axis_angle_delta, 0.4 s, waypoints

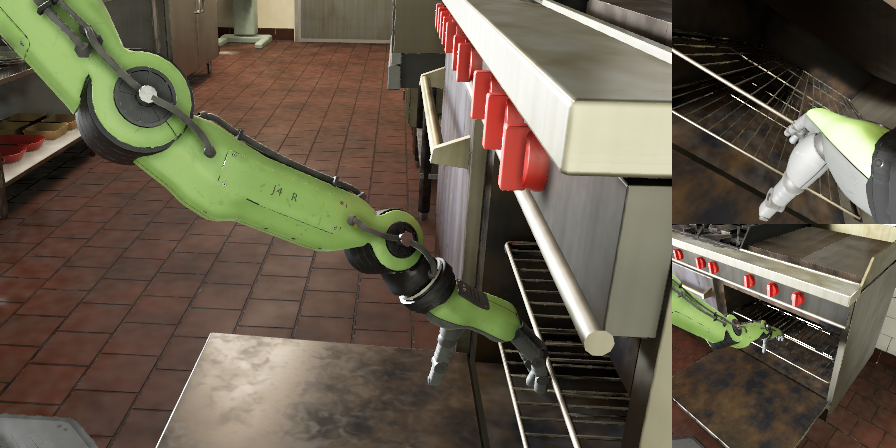R 540 -492 204, 15 -1 -99, 71 -69 12, 96, tips 15 -12 123, 21 106 124, 5 100 127, -12 106 122. Camera -67 -928 680, 60 71 -37, 76 -65 1

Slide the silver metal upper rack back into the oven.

position: -0.7 0.8 0.2; rotation: 0.61 0.78 0.09 0.5; thumb: 0.0 0.0 0.0; middle: -0.3 2.1 -0.6; ring: -0.1 0.2 -0.1
